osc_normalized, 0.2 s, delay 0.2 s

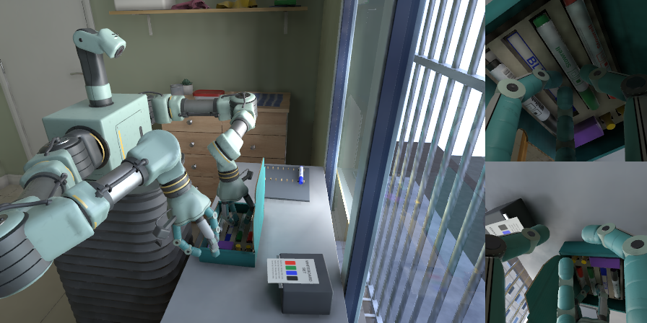R 408 -303 158, 34 0 -94, -66 71 -24, 39, tips 0 -28 146, 24 14 146, -24 14 146. L 429 -47 42, 14 -1 -99, 99 0 14, 17, tips 0 25 147, 10 -7 146, -10 -7 146. Base. Camera 573 -820 626, -14 89 -44, 99 15 -2

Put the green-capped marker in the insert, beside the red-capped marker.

[0.000, 0.000, 0.000, 0.000, 0.000, 0.000, 0.44, 0.000, 0.000, 0.000, 0.000, 0.000, 0.000, 0.000, 0.000, 0.000, -0.079, -0.150, 0.029, -0.190, 0.066, -0.018, 0.86, 0.000, -0.036, 0.011, 0.027, -0.017, 0.016, -0.024, -0.020, 0.022, 0.000, 0.000, 0.000]
